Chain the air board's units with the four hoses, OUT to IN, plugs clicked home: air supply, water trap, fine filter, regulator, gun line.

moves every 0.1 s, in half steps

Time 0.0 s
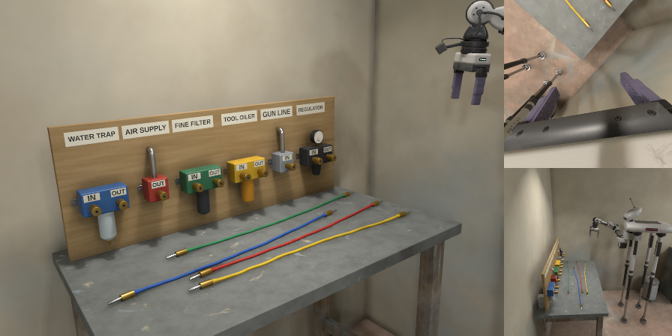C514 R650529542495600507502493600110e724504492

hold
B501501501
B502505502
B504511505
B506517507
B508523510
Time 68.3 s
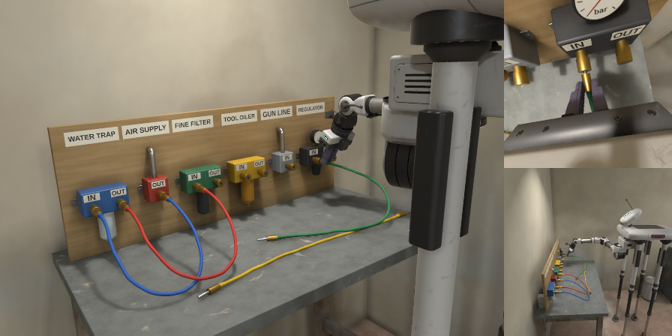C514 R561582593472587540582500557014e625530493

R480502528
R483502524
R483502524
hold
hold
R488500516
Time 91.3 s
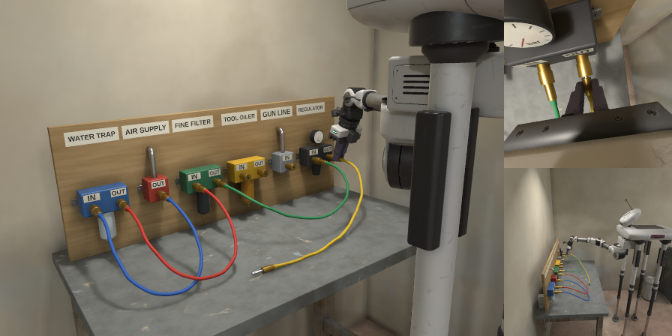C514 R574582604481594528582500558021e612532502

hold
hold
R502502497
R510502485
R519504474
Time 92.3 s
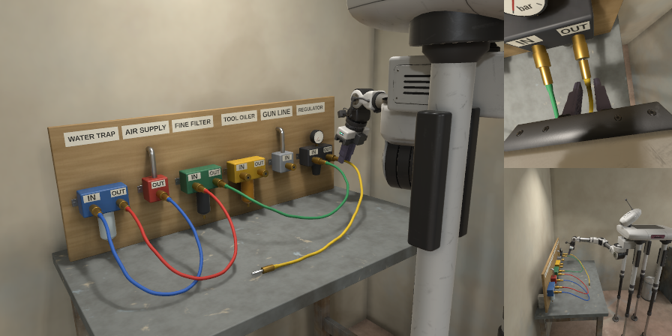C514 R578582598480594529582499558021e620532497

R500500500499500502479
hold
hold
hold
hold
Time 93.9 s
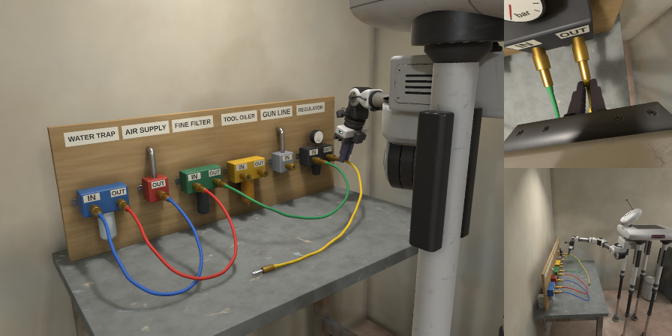C514 R577582599481595525582501558010e616532499

hold
R481504526510500503500
hold
hold
R486504520
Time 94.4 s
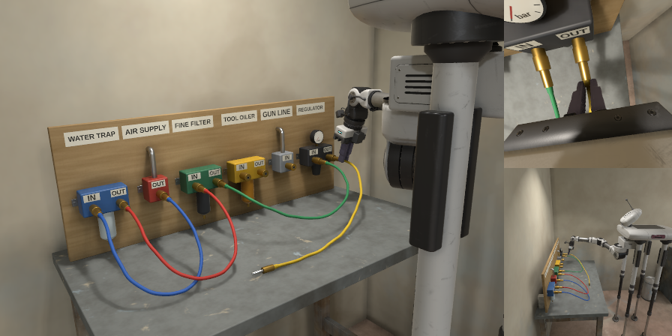C514 R577582599481595525582501558010e615532500

R491502513
R497502505
R498502499
R498502499
R498500499
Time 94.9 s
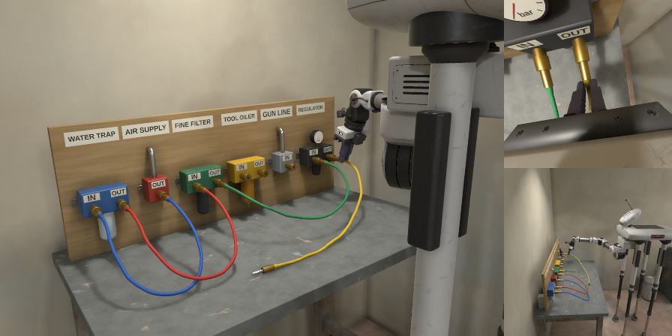C514 R577582599480594529582499558010e619532498

hold
hold
R501500498499500502524
R501500498
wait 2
R500500500
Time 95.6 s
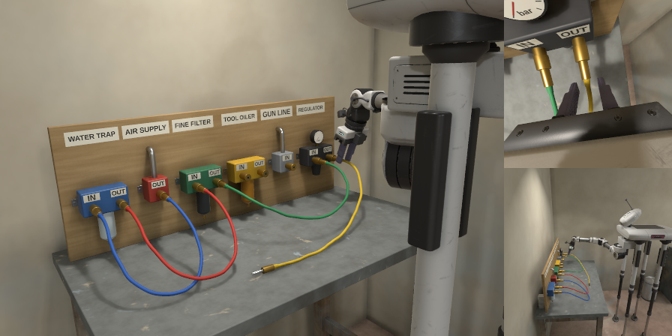C514 R577582599480594529582500558034e619532497

hold
hold
hold
R509472480500498500500
R516446457500496500500
R502444428500486500500
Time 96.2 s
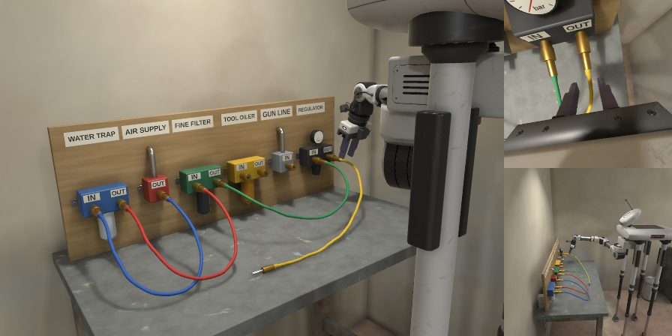C514 R579576593479594528581500559034e623529494

R473472407500474500500
R449498395500466500500
R441514394499462502500
R435520395499460502500
R434522396499460502500
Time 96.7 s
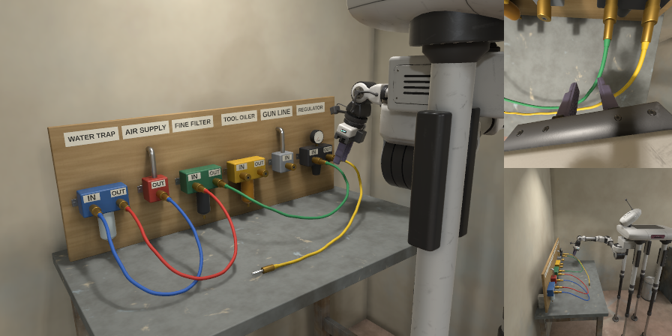C514 R566576568472594522559499581034e635528484

R434520396499460502500
R435520395499460502500
R436520393497460500500
R435520395497462500500
R437520396499462502500
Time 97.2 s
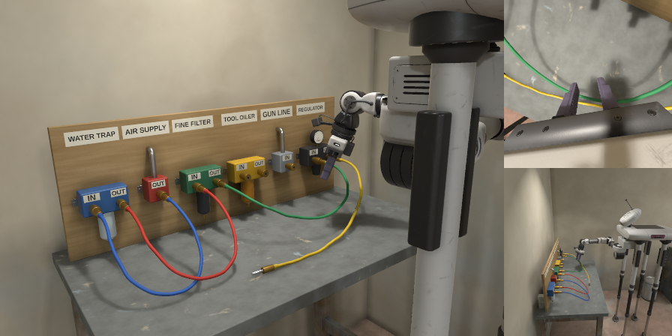C514 R550581542467594511530500596034e640531479

R437520396499462502500
R438520394499460502500
R438520394499460502500
R439520395499462502500
R439518395500462500497
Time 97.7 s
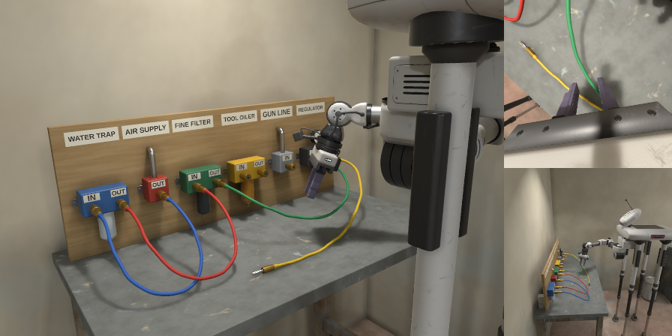C514 R535587516464593499497500600034e639534481

R439518395500462500497
R439520395499460502500e468516534
R439520395497462500500e461516541
R441522397497462500500e450514546
R440530401500464500500e442514550
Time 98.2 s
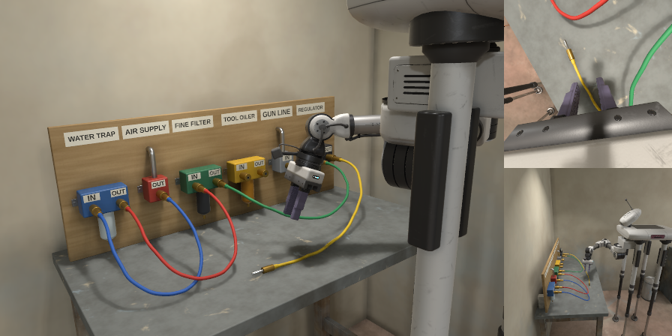C514 R519592490467593487464500593031e630537490

R443540411500468500500e437520551
R455550436500480500500
R468554462499490502500
R483540486
hold
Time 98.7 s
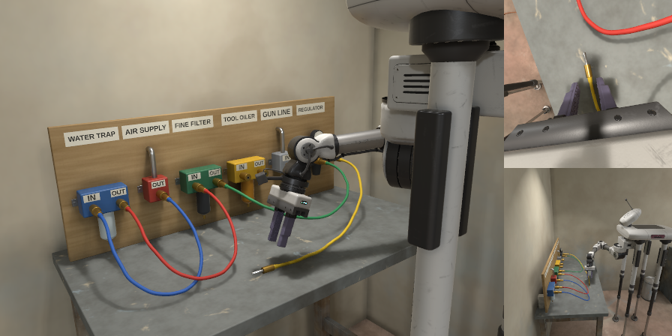C514 R510603478468593483452500588031e618542498

hold
hold
hold
R493530495
R484558491501502498500
